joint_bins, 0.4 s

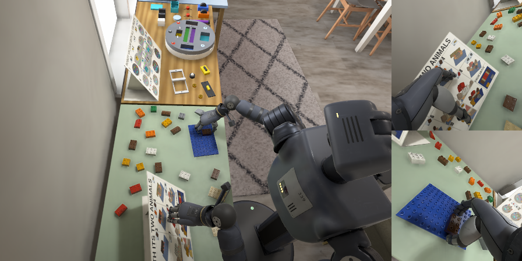R joints -42 13 54 115 63 -64 -37, 206 -507 28, 1 3 -100, 99 -10 0, 58, tips 15 9 124, 23 82 125, 6 82 125, -10 41 58, -22 40 53. L joints 42 10 -57 121 24 -99 37, 420 -60 203, 0 0 -100, -82 57 0, 96, tips 15 12 123, 21 -106 124, 4 -106 125, -13 -107 122, -28 -104 102. Torso joints 740. Base. Camera 533 179 1159, -20 -52 -83, -96 25 8

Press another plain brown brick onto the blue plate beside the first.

123 127 130 145 128 121 137 156 128 129 128 128 128 128 128 128 129 128 129 130 128 127 132 128 128 128 128 128 128 128 255 128 128 128 128 128 128 128 128 128 128 128 128 128 128 128 128 128 128 128
